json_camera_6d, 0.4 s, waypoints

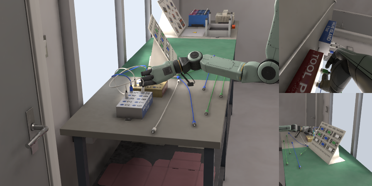R 17 -48 1878, -74 22 63, -59 23 -77, 9, tips 21 36 129, 23 77 131, 8 53 85, -13 50 76. Base. Camera 673, -4 -94 -35
{"arm": {"position": [0.017, -0.048, 1.878], "rotation": [0.321, 0.946, 0.038, -0.592, 0.232, -0.772], "gripper": 0.009, "thumb": [0.021, 0.036, 0.129], "index": [0.023, 0.077, 0.131], "middle": [0.008, 0.053, 0.085], "ring": [-0.013, 0.050, 0.076]}, "base": [0.000, 0.000, 0.000]}

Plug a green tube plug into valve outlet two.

{"arm": {"position": [0.021, -0.051, 1.874], "rotation": [0.321, 0.946, 0.038, -0.592, 0.232, -0.772], "gripper": 0.009, "thumb": [0.021, 0.037, 0.129], "index": [0.023, 0.076, 0.131], "middle": [0.008, 0.052, 0.089], "ring": [-0.013, 0.049, 0.079]}, "base": [0.000, 0.000, 0.000]}
